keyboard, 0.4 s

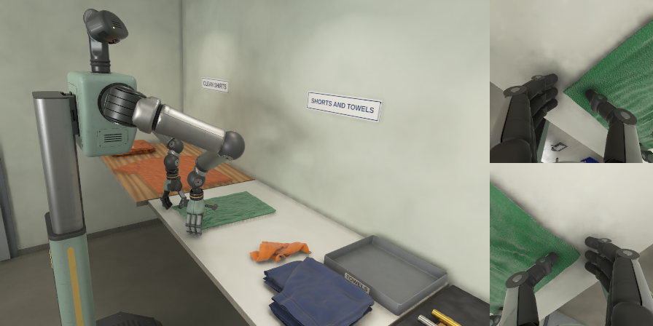R -179 703 1260, 1 100 3, -18 3 -98, 42, tips 0 -31 145, 23 30 147, 0 29 146, -23 29 146. L -327 703 1480, 4 100 0, 98 -4 -20, 43, tips 0 31 145, 23 -30 147, 0 -29 147, -23 -30 146. Base. Camera 722, 1 30 95, 100 -5 0

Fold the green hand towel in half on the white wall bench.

R> w4 x23 thumb 0 16 -4 index 0 -8 -2 middle 0 -8 -2 ring 0 -9 -2 L> d4 s1 x25 thumb 0 -16 -5 index 0 9 -2 middle 0 9 -2 ring 0 9 -2
